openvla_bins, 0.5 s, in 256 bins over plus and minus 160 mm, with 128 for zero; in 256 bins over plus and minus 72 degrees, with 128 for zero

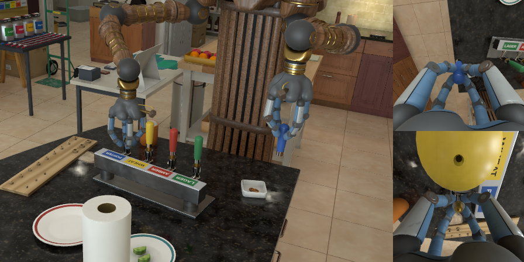R -262 41 1674, -9 91 40, -96 4 -29, 25, tips 0 -22 179, 23 -1 179, 0 22 179, -22 0 179. L 255 1 1305, -8 91 40, -94 7 -34, 22, tips 0 21 178, 20 0 179, 0 -21 178, -21 0 178. Base. Camera 860, 8 -91 -40

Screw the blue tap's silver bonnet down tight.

128 128 128 119 212 165 13 128 128 128 128 128 128 128 128 128 128 128 128 128 128 128 128 128 128 10 128 128 128 128 128 128 128 128 128 128 128 128 128 128 128
